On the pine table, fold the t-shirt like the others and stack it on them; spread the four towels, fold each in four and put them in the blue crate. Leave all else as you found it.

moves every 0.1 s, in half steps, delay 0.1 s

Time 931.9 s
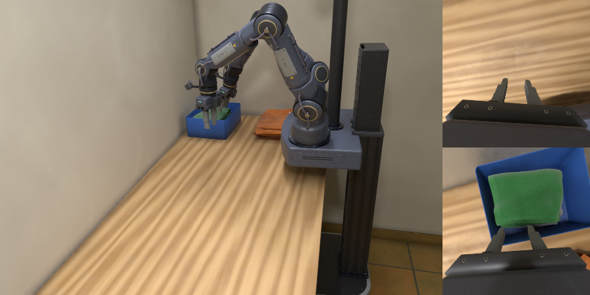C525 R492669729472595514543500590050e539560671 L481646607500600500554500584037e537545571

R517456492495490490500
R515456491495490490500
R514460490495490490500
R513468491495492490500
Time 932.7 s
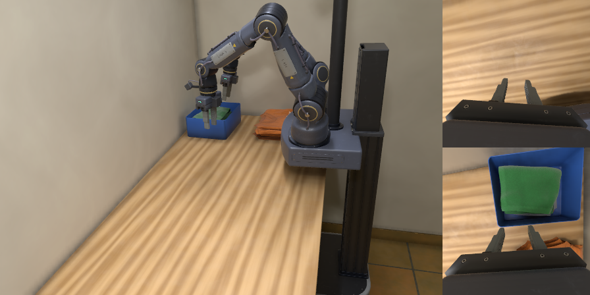C525 R497655726483598505533501594050e543556668 L481646607500600500554500584037e537545571

hold
hold
R507494493500500500504 L503498499500500500506
R510490485500500500510 L503496499500500500514
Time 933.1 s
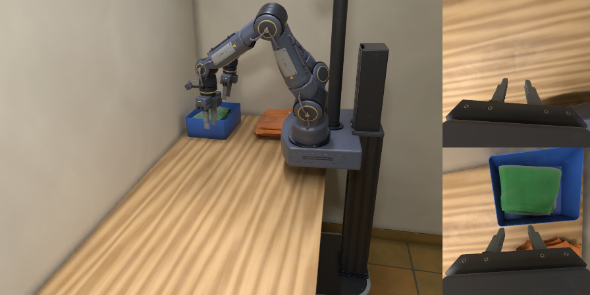C525 R497655726484599505533501594050e544556667 L481646607500600500554500584037e537545571

R515484474 L503494499
R518482469499500502517 L502494501500500500524
R521480464e534482477 L502492501
R523478460500500500508e536482473 L502492501500500500533
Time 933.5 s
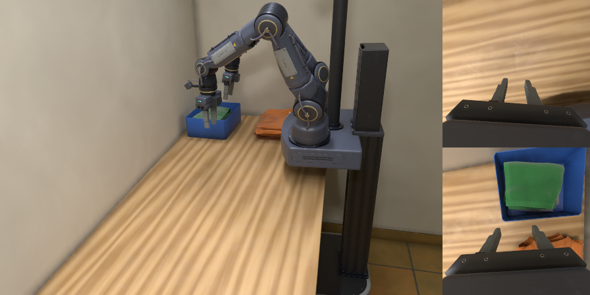C525 R500651720483598505533501594067e549553662 L481645607500600500554500584037e537545570

R523476457e538486467 L502492501
R523476460500500500507 L503492499500500500540
R523478460 L503492499500500500538
R523476460500500500506 L502492501500500500531
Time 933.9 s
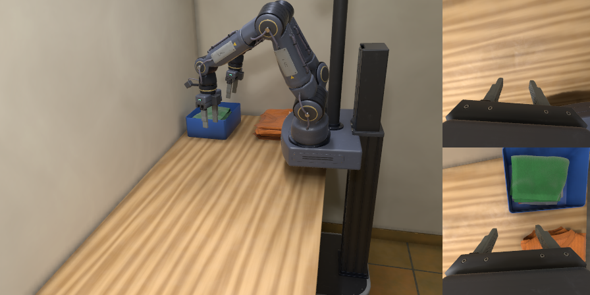C525 R504647711483598505533501594082e558551656 L482644607500600500554500584071e538545570

R521478464 L502494501
R518482469 L502494501500500500505
R515486476 L503494499
R511490483
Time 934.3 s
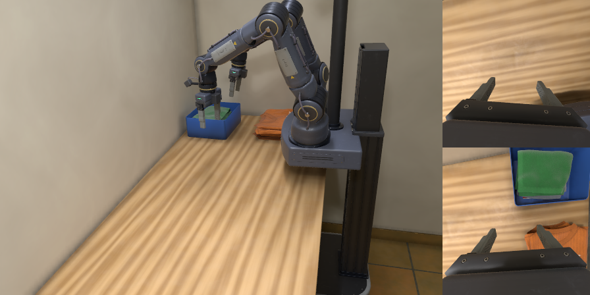C525 R508643705483598505533501594088e564550650 L481643607500600500554500584090e538545570

hold
R502498497500500500503
R502500501
L502498501
hold
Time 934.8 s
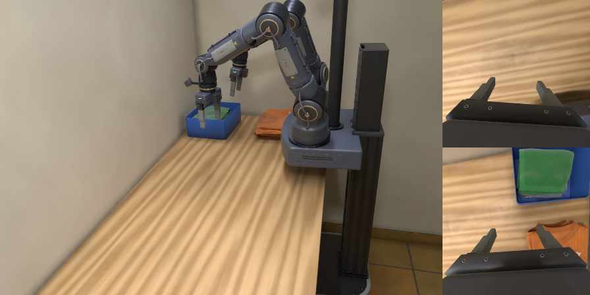C525 R508642704483598505533501594088e565550649 L481643607500600500554500584090e538545570

hold
hold
hold
hold
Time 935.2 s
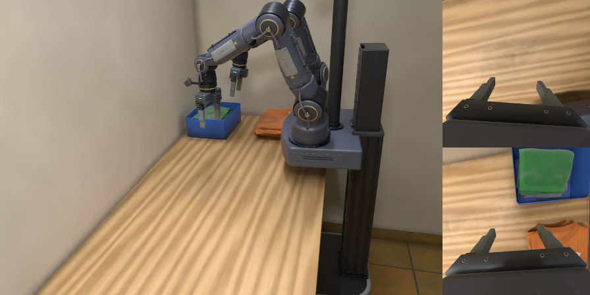C525 R508642704483598505533501594091e565550649 L481643607500600500554500584090e538545570

hold
hold
hold
hold
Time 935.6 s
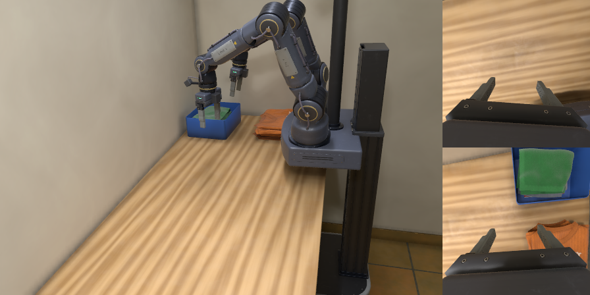C525 R508642704483598505533501594091e565550649 L481643607500600500554500584090e538545570

hold
hold
hold
hold
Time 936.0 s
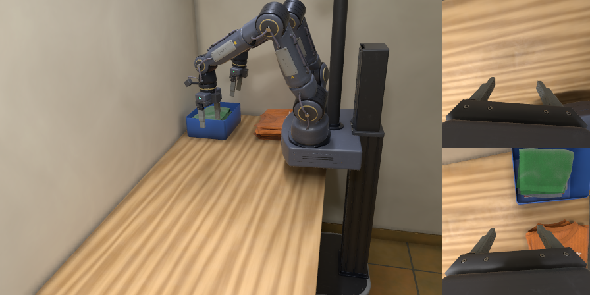C525 R508642704483598505533501594091e565550649 L481643607500600500554500584090e538545570

done
